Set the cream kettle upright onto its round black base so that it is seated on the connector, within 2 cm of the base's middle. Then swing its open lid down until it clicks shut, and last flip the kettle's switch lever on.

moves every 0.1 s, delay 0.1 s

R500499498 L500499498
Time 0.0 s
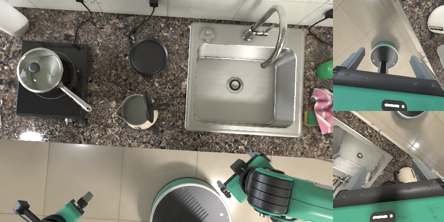C587 R546671218500600500426500433110e636616193 L429682188500600500574500567110e405640099

hold
R498501498499501502500
R495503498498503505500
R493506498497505507500e503507503
R489508498495506510500e504510504
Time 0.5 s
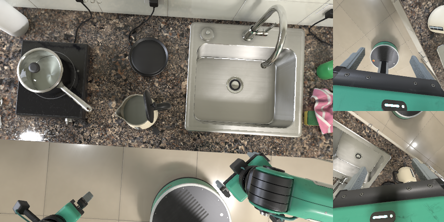C587 R545672218496600498424496435110e637618193 L429682188500600500574500567110e405640099

R486510498494508513500e506515505
R483511498492510515500e508519506
R479510498490512518500e509524507
R476510499488515520500e510528507
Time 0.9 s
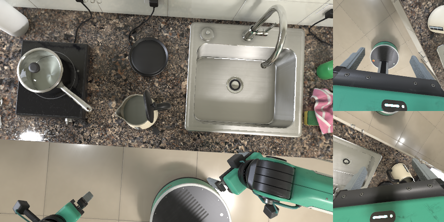C587 R539677218477597490420475446110e640624195 L429682188500600500574500567110e405640099

R473508500486517521500e510531507
R471506501483519523500e510535507
R470504504480521525500e510540507
R471501508478522525500e510543506
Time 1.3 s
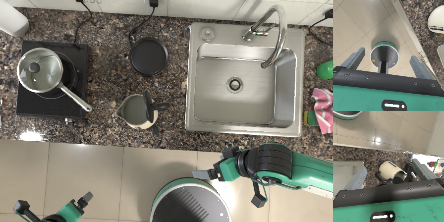C587 R527681219444580480423440477110e646639198 L429682188500600500574500567110e405640099

R472499511476524525500e508547505
R473498516473525525500e506548504
R476498520470526526500e503551503
R480502525467527525500
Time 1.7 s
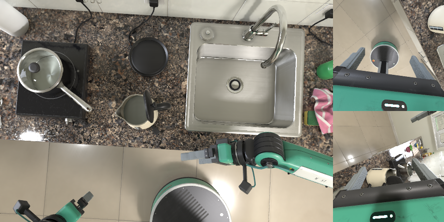C587 R514681225412544483452417529110e649659200 L429682188500600500574500567110e405640099

R485505528465527524500
R489511530462527524500
R492520531460527523500
R494529529460526522500
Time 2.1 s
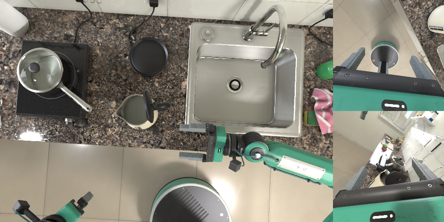C587 R507683237401510505497434575110e648682200 L429682188500600500574500567110e405640099

R495537526460525520500
R496543521461524518500
R497547516463524516500e477548493
R497549509466523513500e475541494
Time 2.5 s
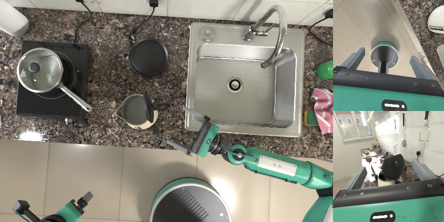C587 R504699251412494547547503588110e641708196 L429682188500600500574500567110e405640099

R497546504470522510500e474537495
R498543499474521507500e473533496
R499537496479520504500e473528497
R500531494482519502500e473524498
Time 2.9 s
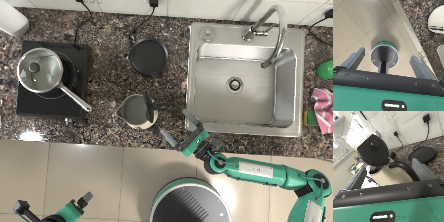C587 R503721255433510573568548555110e631724194 L429682188500600500574500567110e405640099

R501525493486517501500e474520500
R502520492488516499500e475516501
R503516491490515498500e476514501
R503513490492513498500e478511501
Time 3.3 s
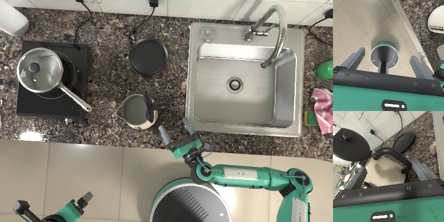C587 R504733252454528584578559522110e620733193 L429682188500600500574500567110e405640099

R504511489493512498500e479510502
R504508489494511498500e481508502
R503506489494509498500e482507502
R502505490495508498500e484506501
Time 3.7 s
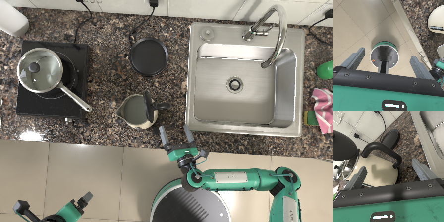C587 R506739248471539588581558501110e612738193 L429682188500600500574500567110e405640099

R501504491497506499500e486505501
R501502492498505499500e490503501
R502501494498504499500
hold
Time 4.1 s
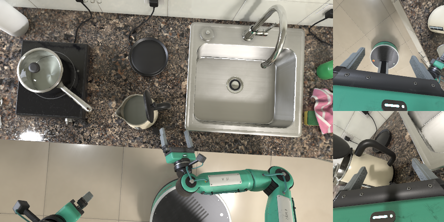C587 R506741245481544588582556490110e607739194 L429682188500600500574500567110e405640099

hold
hold
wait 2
R500498497
hold
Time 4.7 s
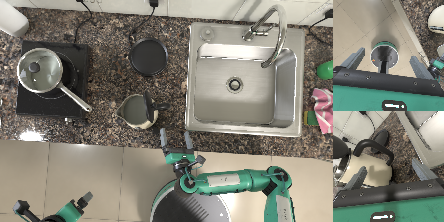C587 R507741244483545587582556487110e606740194 L429682188500600500574500567110e405640099

R500498498
hold
hold
R498501504
R496503511500500500473
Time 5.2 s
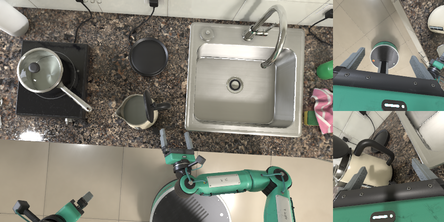C587 R506741244483545587582556488110e606740194 L429682188500600500574500567110e405640099

R492506519
R490508525500500500475
R491508524
R492506519
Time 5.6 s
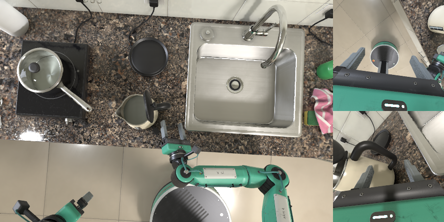C587 R503745254483545587582556487074e603739195 L429682188500600500574500567110e405640099

R496503510
hold
R500498498
hold
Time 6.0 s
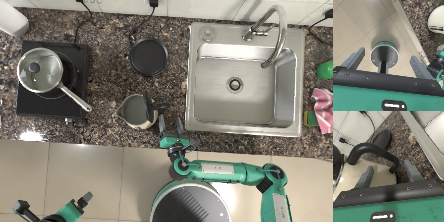C587 R501746258483546587582556487074e601739196 L429682188500600500574500567110e405640099

hold
hold
R500500503
R499503509
R498506517
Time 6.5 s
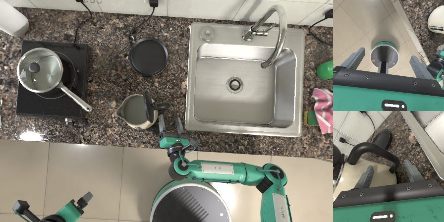C587 R501746259483545587582556487074e601739196 L429682188500600500574500567110e405640099

R497509522
R497511524500499500500
R496511523
R497509519
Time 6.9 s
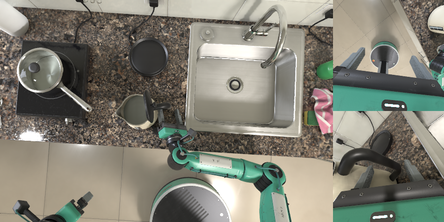C587 R500751268482546587582556488074e599738198 L429682188500600500574500567110e405640099

R497507514
R498503507
hold
hold
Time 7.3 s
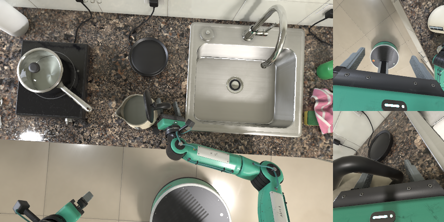C587 R498754276482546587582556488074e596738199 L429682188500600500574500567110e405640099

R501498498500500500467
hold
hold
hold
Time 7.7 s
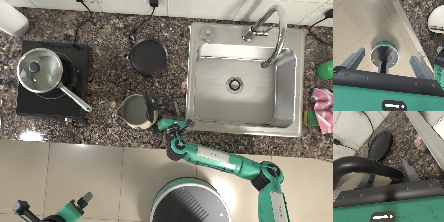C587 R499754275482546587582556488053e597738199 L429682188500600500574500567110e405640099

hold
R499498499
R499497499500500502492
R499495500
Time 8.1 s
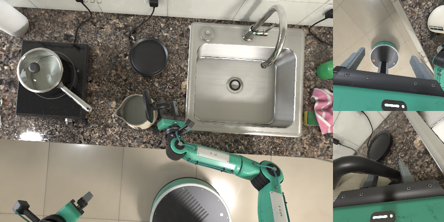C587 R499754276483546587583554488047e596737199 L429682188500600500574500567110e405640099

R499490500500500503504
R500482502
R500475503
R500475501
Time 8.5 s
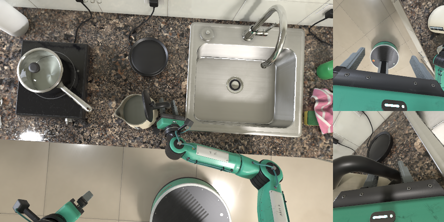C587 R499753277485546587585551488046e596736201 L429682188500600500574500567110e405640099

R500478498499500508500
R500485497
R499491498499500507500
hold
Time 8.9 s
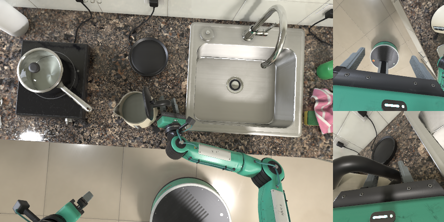C587 R499745277483546587584553488046e596734202 L429682188500600500574500567110e405640099

hold
hold
R500495496500500506500
R500494499
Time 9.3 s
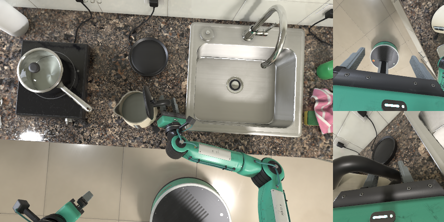C587 R499746278483546587583554488046e596734202 L429682188500600500574500567110e405640099

R501494503
R502493510499502505500
R503492518499503504500
R504492526500503504500
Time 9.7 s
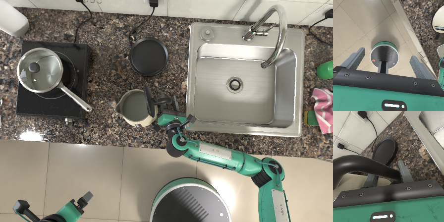C587 R499745281484546588583554487046e596734203 L429682188500600500574500567110e405640099

R506493534500504505500
R508493542500505505500
R509493547499506505500
R510494548499506505500
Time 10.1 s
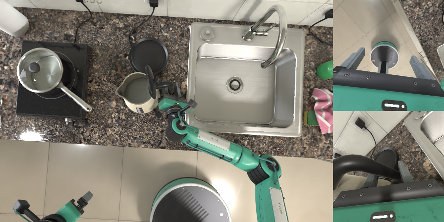C587 R502744297490545589583553482046e591730207 L429682188500600500574500567110e405640099

R510494549500506505500
R509495545500505505500
R507496539500504505500
R506497530501503505500
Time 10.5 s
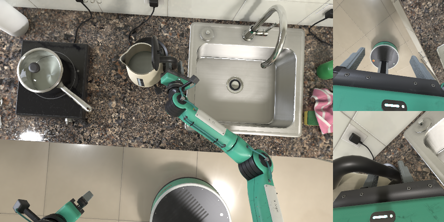C587 R507744320498546589581553474046e580725212 L429682188500600500574500567110e405640099

R504498520501503505500
R503497512
R500497505
R500496500
